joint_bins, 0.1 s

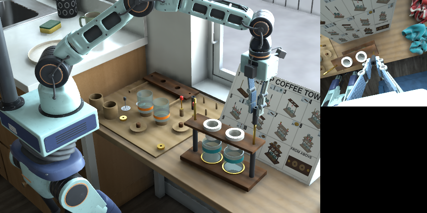R joints 45 48 -15 58 12 75 -58, 422 -499 1034, 0 1 -100, 1 -100 -1, 17. Torso joints 384. Base. Camera -690 -1292 1881, 57 63 -53, 73 -69 -4

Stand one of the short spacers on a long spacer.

128 129 128 131 128 124 128 14 128 128 128 128
